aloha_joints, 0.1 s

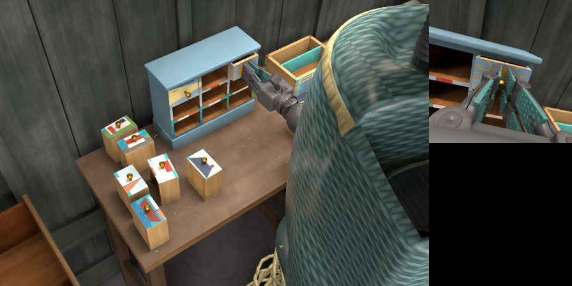R joints 60 32 73 130 -42 84 99, 586 83 1018, 93 36 0, 36 -93 -5, 9. Torso joints 787. Camera -401 429 1899, 64 -16 -75, -23 -97 0
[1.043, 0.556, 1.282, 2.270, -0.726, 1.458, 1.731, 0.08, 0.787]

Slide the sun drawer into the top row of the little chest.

[1.055, 0.547, 1.292, 2.244, -0.707, 1.437, 1.741, 0.00, 0.787]
